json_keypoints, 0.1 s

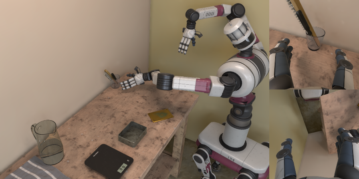R 496 8 304, 0 0 -100, 0 100 0, 126, tips 0 -75 145, 23 74 147, 0 74 147, -23 74 147. L 781 354 71, 84 43 -34, 45 -89 0, 126, tips 0 73 146, 23 -75 146, 0 -70 147, -23 -75 146. Camera -363 1520 1144, 55 -60 -58, -74 -67 0
{"right": {"points": [496.4, 8.1, 423.9, 496.4, -64.9, 303.9, 496.4, 81.2, 303.9], "thumb": [0.0, -75.3, 145.1], "index": [23.0, 73.6, 146.7], "middle": [0.0, 73.6, 146.7], "ring": [-23.0, 73.6, 146.7]}, "left": {"points": [680.9, 302.9, 112.3, 814.4, 288.9, 71.2, 748.3, 418.9, 71.1], "thumb": [0.0, 73.4, 145.5], "index": [23.0, -75.3, 146.1], "middle": [0.0, -70.1, 147.0], "ring": [-23.0, -74.8, 146.1]}}

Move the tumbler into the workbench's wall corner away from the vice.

{"left": {"points": [680.9, 303.1, 112.3, 814.4, 289.2, 71.2, 748.3, 419.1, 71.0], "thumb": [0.0, 75.6, 144.9], "index": [23.0, -74.2, 146.5], "middle": [0.0, -73.7, 146.7], "ring": [-23.0, -73.9, 146.5]}}
